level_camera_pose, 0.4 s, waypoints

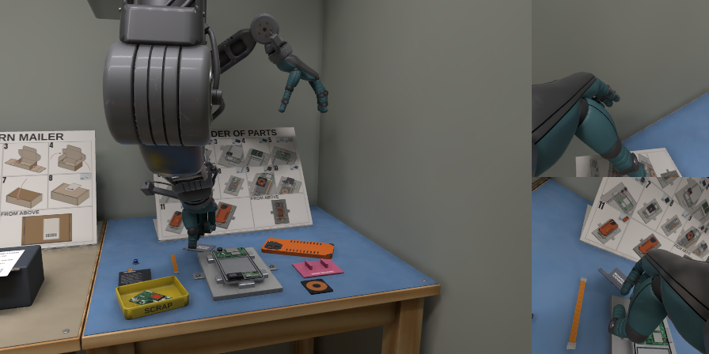R -148 327 862, -1 100 8, 4 -8 100, 8, tips 17 30 106, 18 63 108, 6 43 74, -10 40 66. L 99 39 1106, 0 100 0, -95 0 -30, 96, tips 15 12 123, 21 -106 124, 4 -106 125, -13 -107 122. Base. Camera 368, 0 20 98, 100 -1 0
R463582465499600508504492600008t500500500i500500500m500500500r500500500 L525510526500600500405500470096t500500500i500500500m500500500r500500500 B500500500

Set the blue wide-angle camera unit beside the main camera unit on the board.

R442582463502600505547494588008
